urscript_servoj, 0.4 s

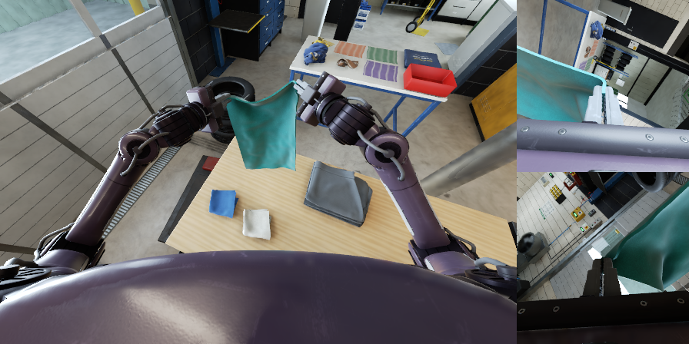R joints 17 36 -17 128 -23 -45 -2, 586 -115 1352, 92 35 -17, -33 47 -82, 2. L joints 18 38 -20 123 -27 -37 -17, 595 98 1306, 86 -44 -24, 33 16 93, 3. Torso joints 942. Base. Head 0 58. Camera 125 0 1638, 53 0 -85, 0 -100 0
servoj([0.3037, 0.6352, -0.2933, 2.2409, -0.3952, -0.7774, -0.0303]) # right
rq_move(250) # right
servoj([0.3211, 0.6626, -0.3493, 2.1394, -0.4636, -0.6406, -0.3029]) # left
rq_move(249) # left
set_torso([0.942])
set_base([0.000, 0.000, 0.0000])
set_head([0.0012, 1.0112])

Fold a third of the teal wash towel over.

servoj([0.3460, 0.7228, -0.3605, 2.2425, -0.3455, -0.7604, -0.2580]) # right
rq_move(255) # right
servoj([0.3395, 0.6881, -0.3765, 2.2019, -0.3770, -0.7369, -0.4196]) # left
rq_move(254) # left
set_base([0.000, 0.000, -0.0001])
